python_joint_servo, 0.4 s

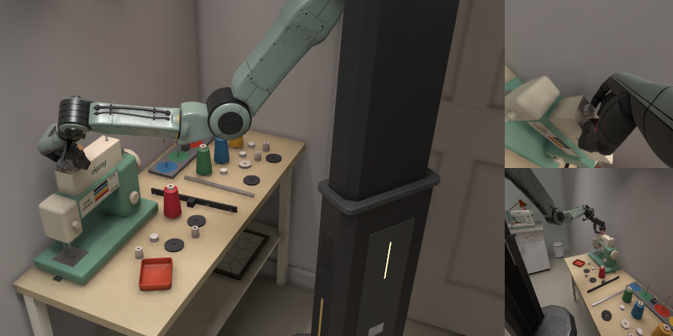R joints -70 31 69 -41 -80 24, 435 551 294, 28 -37 -88, 80 60 0, 16, tips 20 32 128, 23 82 131, 8 52 89, -13 49 80. Torso joints 841. Base. Camera -919 763 1102, 74 -41 -54, -48 -88 0
arm.servo_j([-1.219, 0.541, 1.198, -0.714, -1.390, 0.421])
arm.gripper.move(0.016)
arm.move_thumb(0.020, 0.032, 0.128)
arm.move_index(0.023, 0.082, 0.131)
arm.move_middle(0.008, 0.052, 0.089)
arm.move_ring(-0.013, 0.049, 0.080)
torso.move(0.841)
base.move(0.000, 0.000, 0.000)

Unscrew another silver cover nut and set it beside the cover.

arm.servo_j([-1.247, 0.544, 1.193, -0.725, -1.410, 0.443])
arm.gripper.move(0.017)
arm.move_thumb(0.022, 0.031, 0.128)
arm.move_index(0.023, 0.082, 0.130)
